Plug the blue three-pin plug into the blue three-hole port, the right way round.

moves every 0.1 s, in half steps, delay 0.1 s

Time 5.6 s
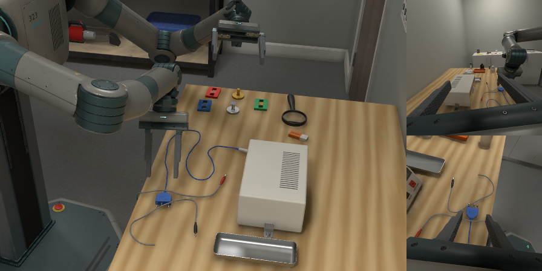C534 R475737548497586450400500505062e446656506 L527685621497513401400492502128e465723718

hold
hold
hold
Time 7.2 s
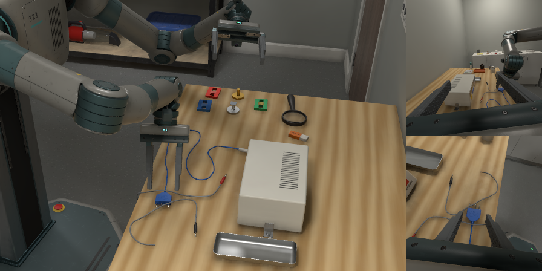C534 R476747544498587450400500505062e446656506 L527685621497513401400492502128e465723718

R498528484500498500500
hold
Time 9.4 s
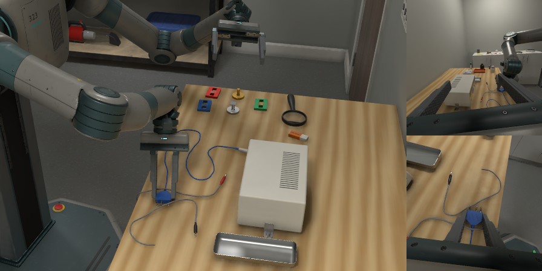C534 R476751544499586450400501504041e446660506 L527685621497513401400492502128e465723718

R498468518468488499500e552460581
R497464503459484498500e553458589
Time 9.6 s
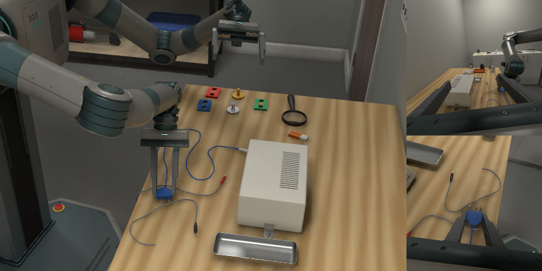C534 R476750546499585447400500502041e448659510 L527685621497513401400492502128e465723718

R496462495454482498500e550456594 Le501498497
R494464489454480496500e548460599
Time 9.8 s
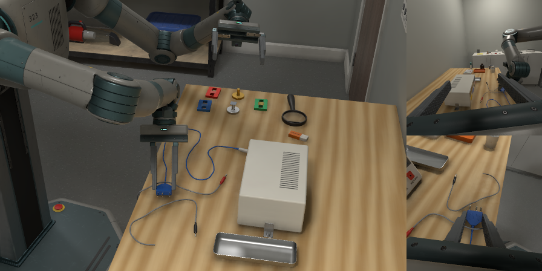C534 R476747547502578438400501498041e453655517 L527685621497513401400492502128e465723718

R498462488454478496500e540466596
R506466493460474496500
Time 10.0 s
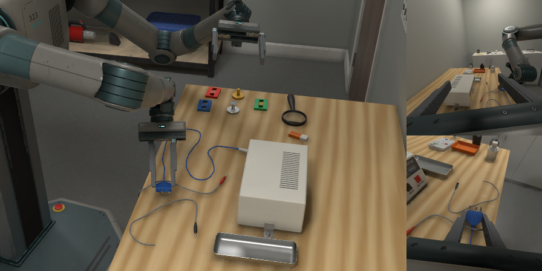C534 R476744546506570429400501492041e457651524 L527685621497513401400492502128e465723718

R517474500470470499500
R535482508482462498500
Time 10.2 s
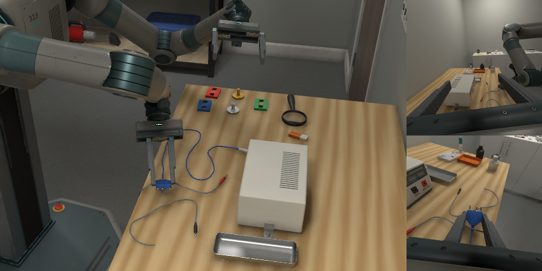C534 R476741546512561421401501485041e459649532 L527685621497513401400492502128e465723718

R549490516494456500500
R558494523501450502500
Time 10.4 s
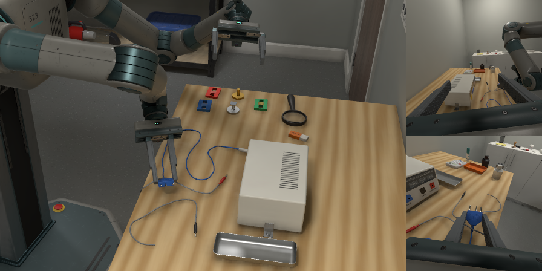C534 R478740546520555419403500476041e461648536 L527685621497513401400492502128e465723718

R561496526505448502500
R562496528505448502500e494480485
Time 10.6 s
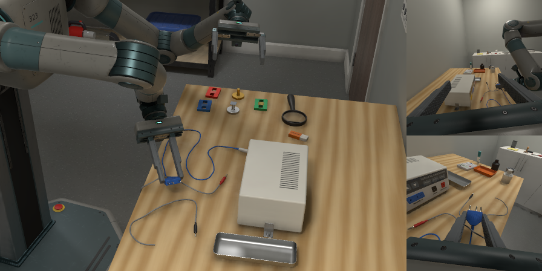C534 R483739548530555422407499464041e461646537 L527685621497513401400492502128e465723718

R562498528507448502500
R561498526507448502500
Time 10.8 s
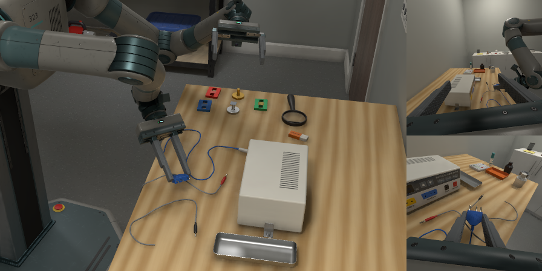C534 R488739550540556428413499451041e461643537 L527685621497513401400492502128e465723718

R559498525508448505500 L497498499
R556500519511452511500e476480443
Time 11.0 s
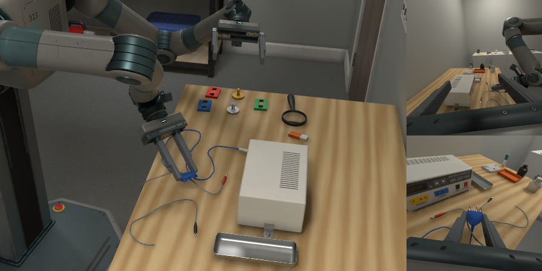C534 R494739553552558437423500436041e460640534 L527685621497513401400492502128e465723718

R554502512513454517500e466482416
R552502502514456520500e455500397
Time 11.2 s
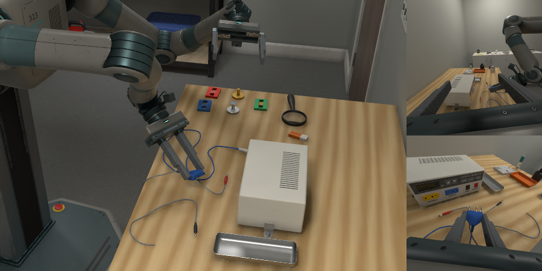C534 R498739554557560444430499428041e459639532 L527685621497513401400492502128e465723718

R552502497515456524500e448500389
R549504494514456527500e447498400
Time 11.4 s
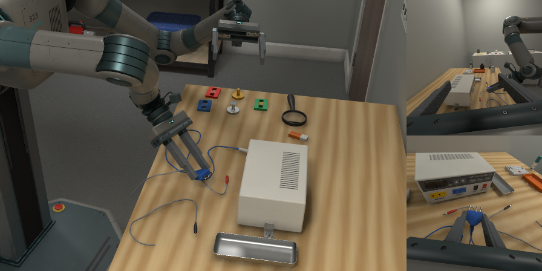C534 R502740555559565453439498420041e456638524 L527685621497513401400492502128e465723718

R547504495514458527500e449500410
R547504495514458527500e451500422
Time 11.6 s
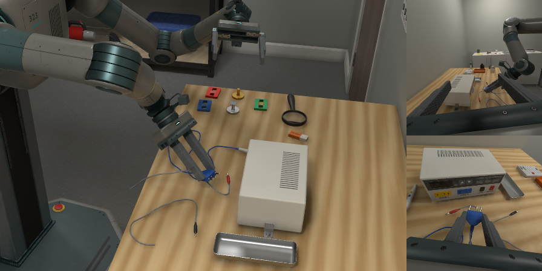C534 R506740555559572463449497414041e452638516 L527685621497513401400492502128e465723718

R545504496516458526500e456496435
R545502494515460524500e464502449
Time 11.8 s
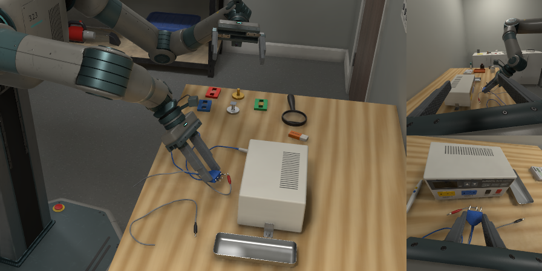C534 R510741554557577472460496408041e448638509 L527685621497513401400492502128e465723718

R543500495514464520500e469502458
R537498495510474515500e482510475
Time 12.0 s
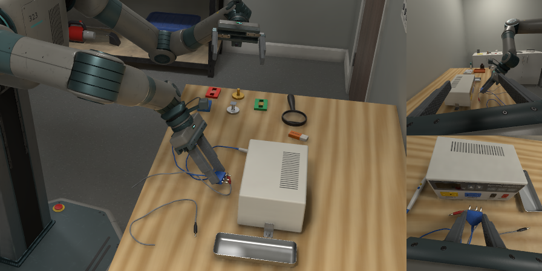C534 R514742554554582482471498404041e445637505 L527685621497513401400492502128e465723718

R528498496e491506486
R516496498503494503500
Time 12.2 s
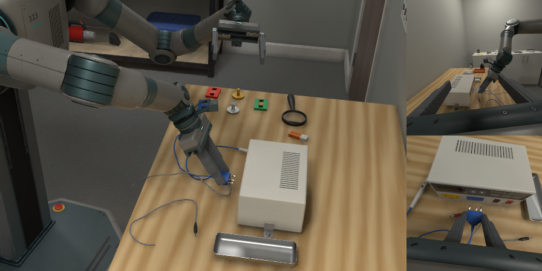C534 R518742553551586489480500402041e443638502 L527685621497513401400492502128e465723718

hold
hold
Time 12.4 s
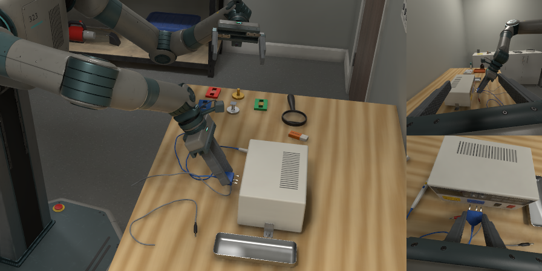C534 R520742553549586491482500402041e442638501 L527685621497513401400492502128e465723718

hold
hold
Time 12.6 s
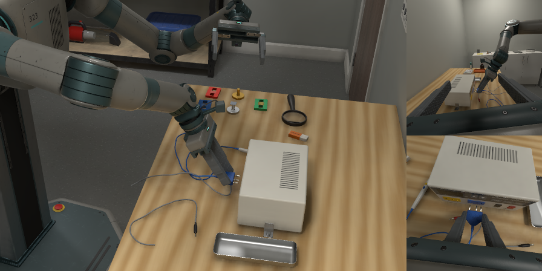C534 R520741553550586492482501402041e442638501 L527685621497513401400492502128e465723718

R502500499500498500500
R507500497498498501500
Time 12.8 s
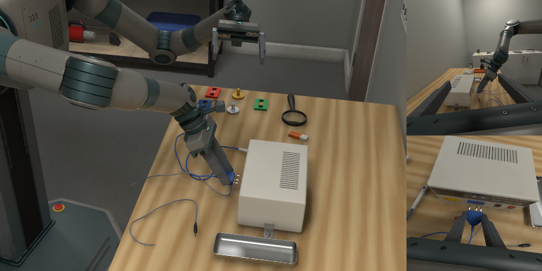C534 R520741553550586492482501402041e442638501 L527685621497513401400492502128e465723718

R512500498
R514500497
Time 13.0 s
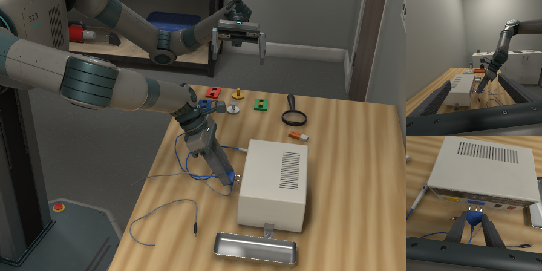C534 R520742553549587492483500401041e443638502 L527685621497513401400492502128e465723718

R512498498
R511498496
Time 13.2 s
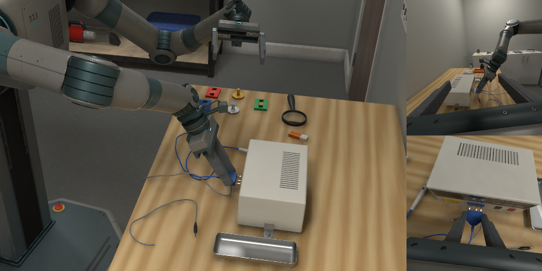C534 R522742553549587491483500401041e443638502 L527685621497513401400492502128e465723718

R511498496
R516498496
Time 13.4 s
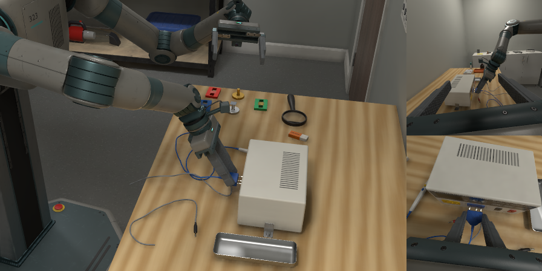C534 R523742553549587491483500401041e443638503 L527685621497513401400492502128e465723718

R516500496
R518500496
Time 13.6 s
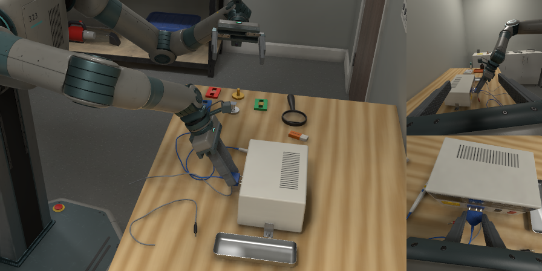C534 R524742553549587492483500401041e444638503 L527685621497513401400492502128e465723718

R519500495
R518500496499500498500
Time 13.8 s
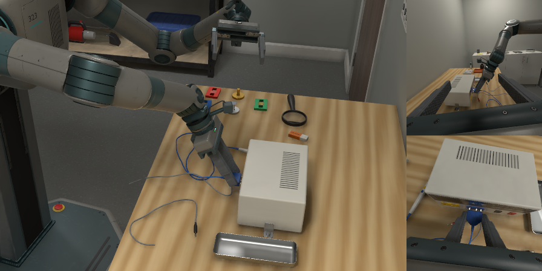C534 R525742553549587492483500401041e444639503 L527685621497513401400492502128e465723718

R519500495
R523500493
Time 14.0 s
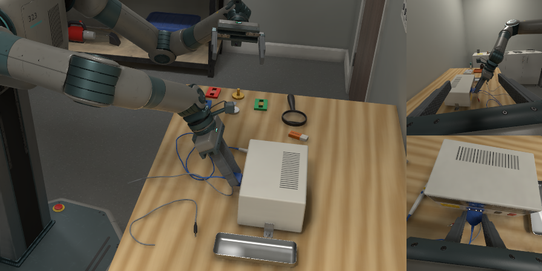C534 R525742552548587492483500401041e444639504 L527685621497513401400492502128e465723718

R528500494
R531500492
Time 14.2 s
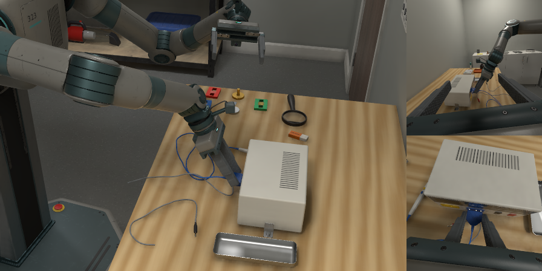C534 R525742552548587492483500401041e444639504 L527685621497513401400492502128e465723718

R533500492
R500500500500500500500
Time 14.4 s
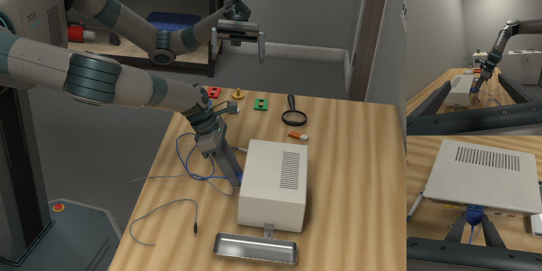C534 R526742552547588492483500401041e445639505 L527685621497513401400492502128e465723718

R502500499499500498500
hold
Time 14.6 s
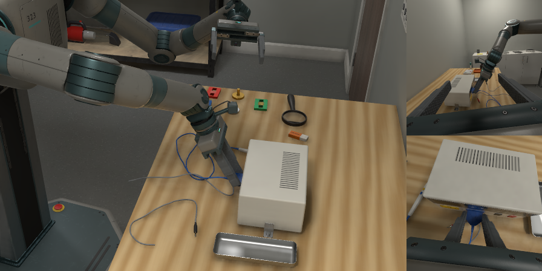C534 R526742552547588492483500401041e445639505 L527685621497513401400492502128e465723718

hold
hold
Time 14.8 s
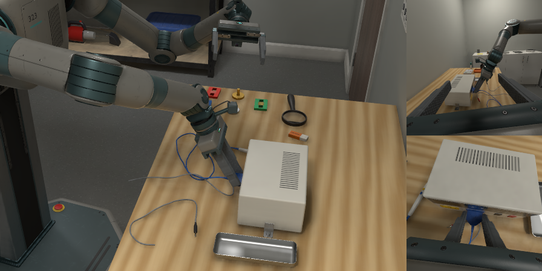C534 R526742552547588492483500401041e445638504 L528685621497513401400492502128e465723718

hold
R502500499500500496500 L497498499
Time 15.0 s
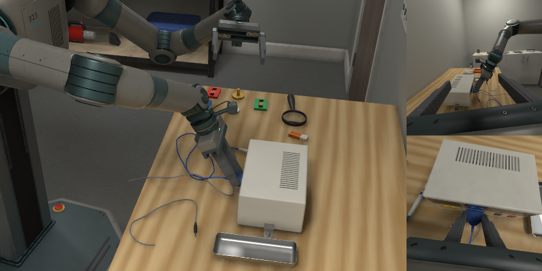C534 R526742552547588492483500401041e445638504 L527685621497513401400492502128e465723718

R500498500500500494500
R496498500
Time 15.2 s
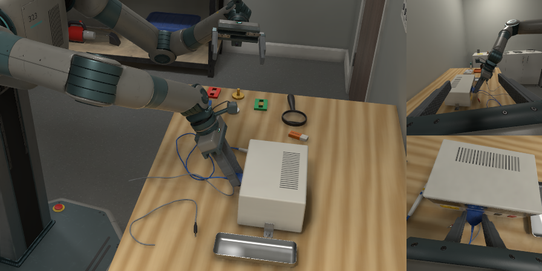C534 R526742552548587492483500401041e445639504 L527685621497513401400492502128e465723718

hold
R494498502
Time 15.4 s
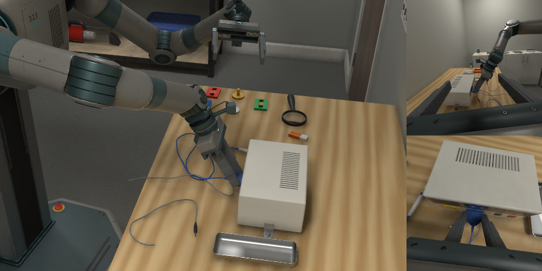C534 R526742552549587492483500401041e444639503 L527685621497513401400492502128e465723718

hold
hold
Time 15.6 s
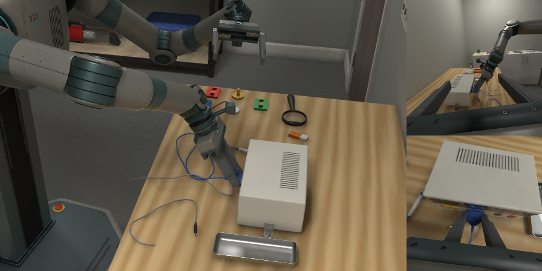C534 R526742552549587492483500401041e444639503 L527685621497513401400492502128e465723718

L496498501
hold
R496498501500500500519
R498498501
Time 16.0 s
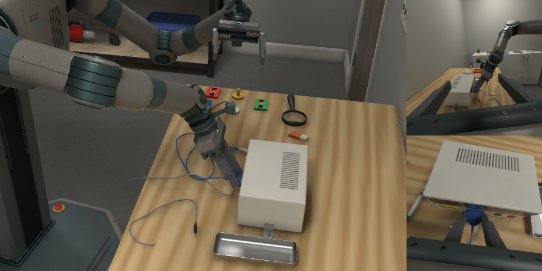C534 R526742552549587492483500401041e444639503 L527685621497513401400492502128e465723718

hold
L497498499
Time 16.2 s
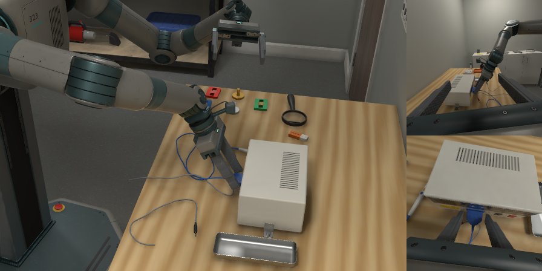C534 R526742552549587492484500401060e444639504 L527685621497513401400492502128e465723718

R496496500
R487490500
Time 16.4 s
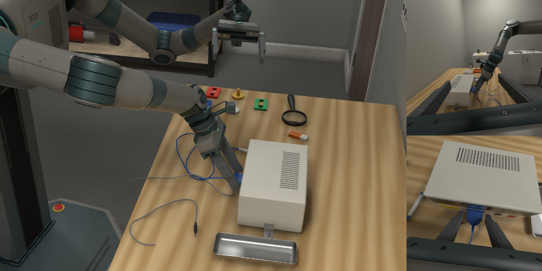C534 R526742552549587492484500401060e444639504 L527685621497513401400492502128e465723718

R471478502
R453464507
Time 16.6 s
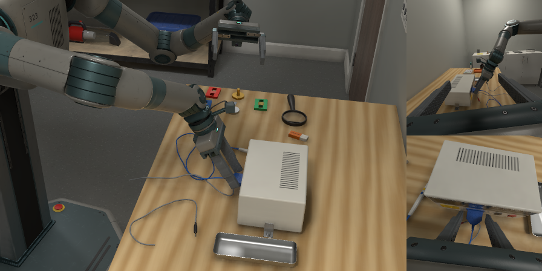C534 R525741552549587492483500401060e444638503 L527685621497513401400492502128e465723718

R432460513500504500500
R413466520501508502500
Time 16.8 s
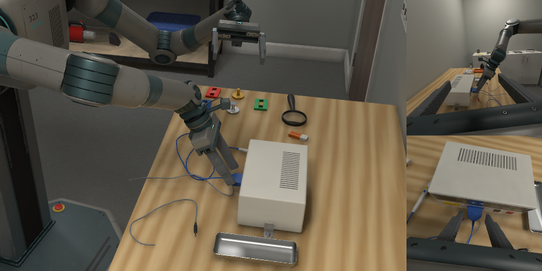C534 R522738553549587492483500401060e443637502 L527685621497513401400492502128e465723718

R397482526501512504484e486482486
R382500532502514506500e493492492
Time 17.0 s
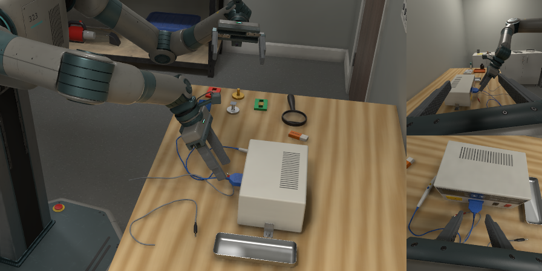C534 R515736555549587491481500402060e441635500 L527685621497513401400492502128e465723718

R372512535503518507500
R367518537504520509500
